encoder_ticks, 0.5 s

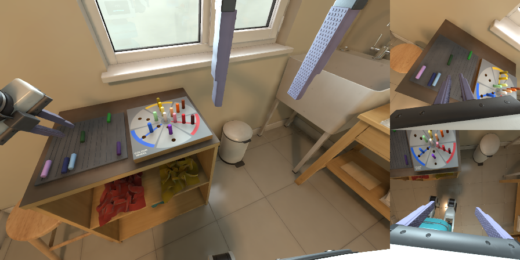R joints 148 35 -108 102 -41 98 -117, 343 -147 324, 0 0 -100, 0 -100 0, 128. L joints 100 72 -88 120 -107 79 -82, 509 331 148, 52 3 -85, 65 -66 37, 24. Torso joints 258. Base. Camera 150 -12 450, 70 -10 -71, -15 -99 0
3731,2446,817,3206,1576,3167,714,128,3184,2870,1046,3410,834,2943,1114,24,258,0,0,2048

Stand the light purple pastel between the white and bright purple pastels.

3731,2445,817,3207,1575,3167,714,128,3045,3175,937,3570,503,2692,725,24,258,0,0,2048
